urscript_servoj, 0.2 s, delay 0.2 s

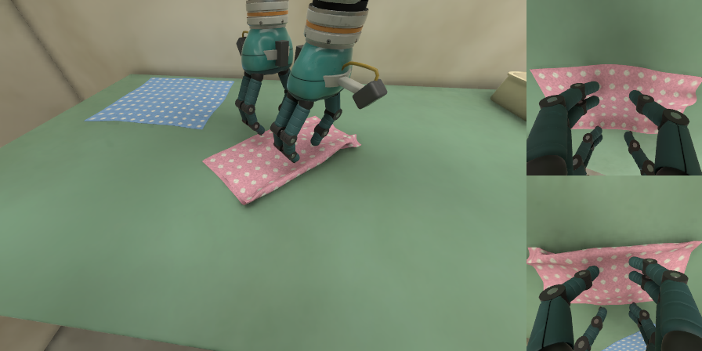R joints 88 34 -86 91 -97 72 124, 458 -27 48, 5 4 -100, -66 75 0, 42, tips 0 -30 146, 12 28 147, -12 29 147. L joints 88 27 -83 63 -87 77 4, 528 38 48, -6 -5 -100, 66 -75 0, 42, tips 0 30 146, 12 -29 147, -12 -29 146. Torso joints 484. Base. Head 7 46. Camera 188 10 241, 69 8 -72, 12 -99 0
servoj([1.5321, 0.6021, -1.5021, 1.5820, -1.6924, 1.2512, 2.1590]) # right
rq_move(171) # right
set_thumb([0.000, -0.030, 0.146]) # right
set_index([0.012, 0.028, 0.147]) # right
set_middle([-0.012, 0.029, 0.147]) # right
servoj([1.5283, 0.4733, -1.4405, 1.1012, -1.5136, 1.3374, 0.0705]) # left
rq_move(170) # left
set_thumb([0.000, 0.030, 0.146]) # left
set_index([0.012, -0.029, 0.147]) # left
set_middle([-0.012, -0.029, 0.146]) # left
set_torso([0.484])
set_base([0.000, 0.000, 0.0000])
set_head([0.1212, 0.7985])

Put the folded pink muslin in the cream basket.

servoj([1.5118, 0.5861, -1.5133, 1.5620, -1.7150, 1.2313, 2.1604]) # right
set_index([0.012, 0.029, 0.147]) # right
servoj([1.5113, 0.4557, -1.4488, 1.0813, -1.5236, 1.3199, 0.0561]) # left
